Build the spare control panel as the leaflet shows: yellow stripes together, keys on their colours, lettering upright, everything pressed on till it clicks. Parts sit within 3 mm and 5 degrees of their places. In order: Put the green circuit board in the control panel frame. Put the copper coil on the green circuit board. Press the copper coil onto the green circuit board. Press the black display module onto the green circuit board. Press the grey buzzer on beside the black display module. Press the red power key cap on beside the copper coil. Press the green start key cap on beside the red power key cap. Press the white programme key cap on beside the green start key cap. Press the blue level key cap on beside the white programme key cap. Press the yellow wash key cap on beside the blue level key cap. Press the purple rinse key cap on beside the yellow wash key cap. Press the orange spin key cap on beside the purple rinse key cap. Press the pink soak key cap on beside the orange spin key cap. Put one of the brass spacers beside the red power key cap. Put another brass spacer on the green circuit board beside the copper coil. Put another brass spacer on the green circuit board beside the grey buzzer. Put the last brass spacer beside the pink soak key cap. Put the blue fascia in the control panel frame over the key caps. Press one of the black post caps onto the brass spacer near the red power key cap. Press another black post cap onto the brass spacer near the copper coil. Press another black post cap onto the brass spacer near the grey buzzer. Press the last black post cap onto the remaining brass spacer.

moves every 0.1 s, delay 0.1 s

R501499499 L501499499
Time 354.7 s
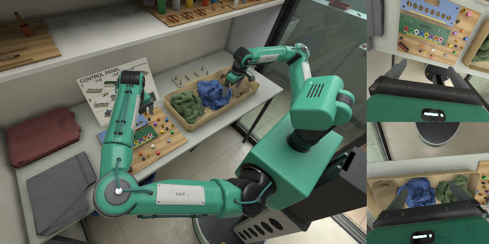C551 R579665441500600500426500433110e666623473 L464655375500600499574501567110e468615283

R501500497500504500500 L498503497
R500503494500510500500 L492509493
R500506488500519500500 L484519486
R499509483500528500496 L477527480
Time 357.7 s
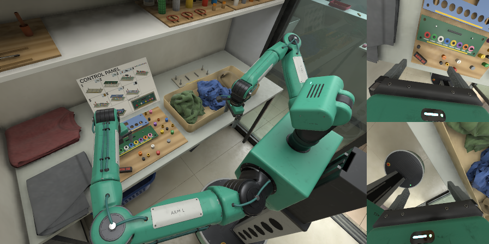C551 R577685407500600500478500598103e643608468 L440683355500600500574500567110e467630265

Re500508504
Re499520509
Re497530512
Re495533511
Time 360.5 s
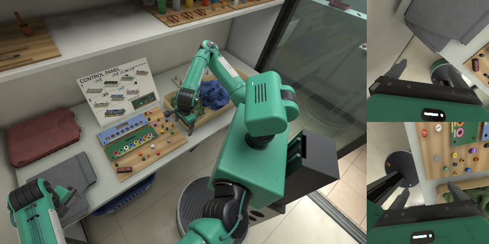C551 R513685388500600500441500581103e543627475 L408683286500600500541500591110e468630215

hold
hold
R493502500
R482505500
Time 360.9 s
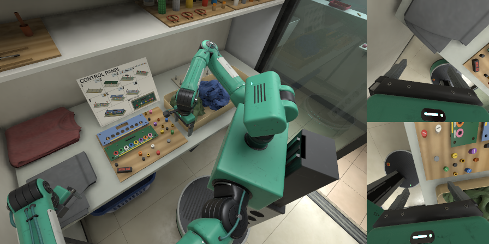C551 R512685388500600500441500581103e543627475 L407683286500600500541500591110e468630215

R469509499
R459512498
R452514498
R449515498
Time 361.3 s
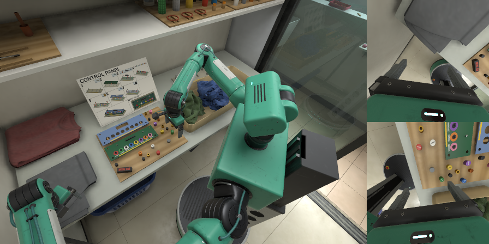C551 R498689387501600500441500581103e537630472 L407684286500600500541500591110e468630215

R448515498e476509483
R449514498e476508481
R449514498e476510480
R448515498e476513479
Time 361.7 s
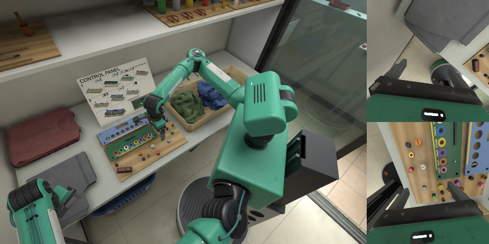C551 R476695386501600501441500581103e527634465 L407683286500600500541500591110e468630215

R448515498e476512477
R449515498e476513475
R452518498e477514474
R458521498e479516475
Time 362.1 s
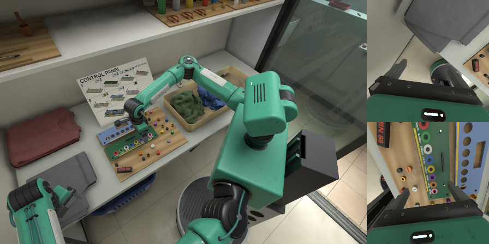C551 R457701385501600500441500581103e517639455 L407683286500600500541500591110e468630215

R472522499e486513482
R485519500e492510489
R495511500e497510496
R499502500e498506498
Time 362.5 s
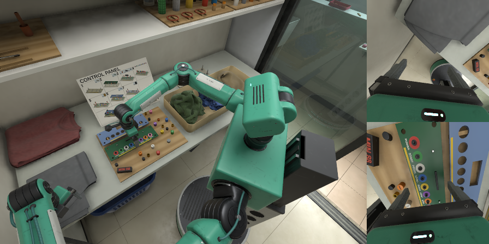C551 R443711385501600501441500581103e511644448 L407684286500600500541500591110e468631215

R501499500499500501500e499501499
hold
hold
hold
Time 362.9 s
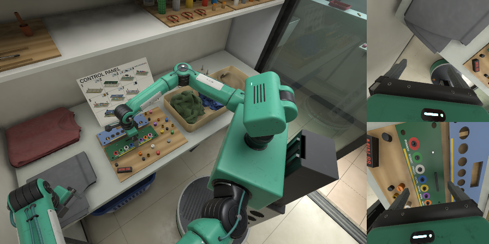C551 R443711385500600500441500581103e511645448 L407684286500600500541500591110e468630215

hold
R500507501
R498515501
R499518501
R500515500
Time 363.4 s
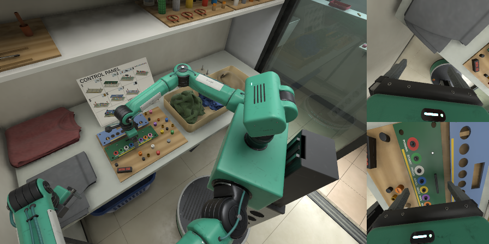C551 R443714385500600500441500581103e511647448 L407683286500600500541500591110e468630215

R501509500
R502505500
R502502501
hold
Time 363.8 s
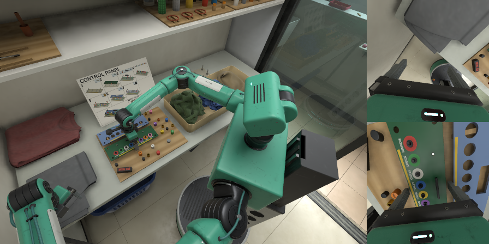C551 R442719385500600500441500581103e511650447 L407683286500600500541500591110e468630215

hold
R501499501500500500460
R501499500500500500460
R501499500500500500460
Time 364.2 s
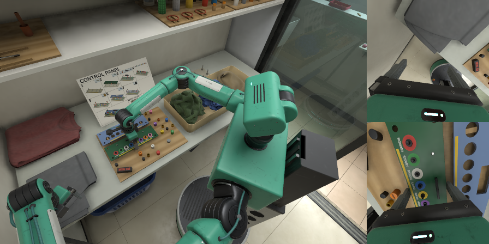C551 R442719385500600500441500581094e511650447 L407683286500600500541500591110e468630215

R502499500500500500490
R502499501500500500490
R501499501500500500490
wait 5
R502486500
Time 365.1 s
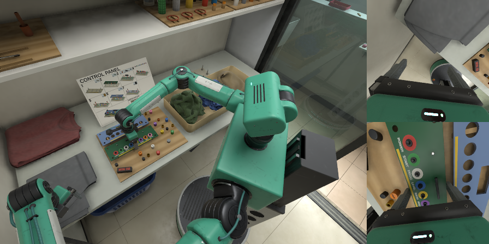C551 R442719385500600500441500581094e511650447 L407683286500600500541500591110e468630215

R502472500
R502456501
R502446503
R504441507500501500500
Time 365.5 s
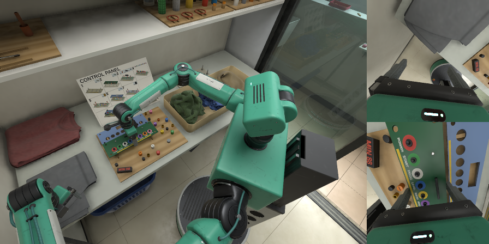C551 R443707385500600500441500581094e511645448 L407683286500600500541500591110e468630215

R507442512
R513449522
R518457532
R523472542500501500500
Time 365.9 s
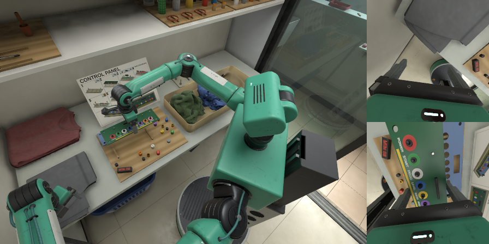C551 R446685392500600500441500581094e515633452 L407684286500600500541500591110e468630215

R527486548
R529495551e536498534
R529498552
R529499552
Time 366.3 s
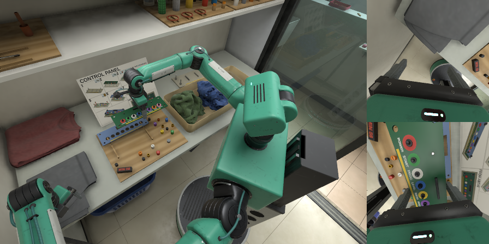C551 R456679412500600500442500581094e529630466 L407683287500600500541500591110e468630215

R529499552
R529499552500501500500
R529499552
R529499552
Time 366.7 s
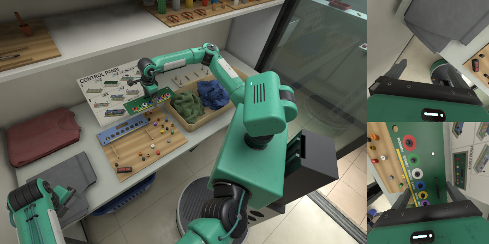C551 R468679433500600500443500582094e547632478 L407683286500600500541500591110e468630215

R528498552e540503517
R528499552
R527499552500501500500
R527499552
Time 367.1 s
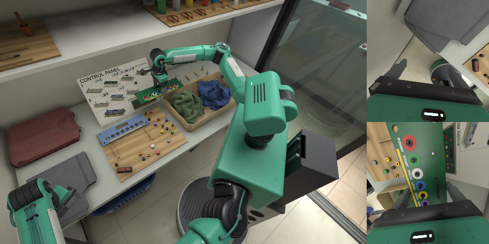C551 R479679455500600500443500582094e564634487 L407683287500600500541500591110e468630215

R526499552
R526499552
R525499553501501499500e527502504
R524501553e525502503
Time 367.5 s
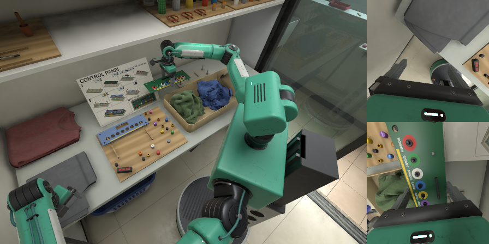C551 R489680477500600499443500582094e580638491 L407683287500600500541500591110e468630215

R523503553e521503502
R523508553
R521511553
R520515552500501501500
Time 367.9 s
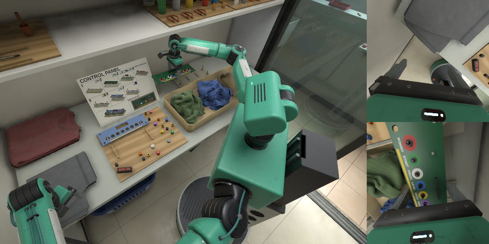C551 R499682500500600500444500583094e590639492 L407683287500600500541500591110e468630215

R519518551
R518520551501501500500
R516522549
R516524548
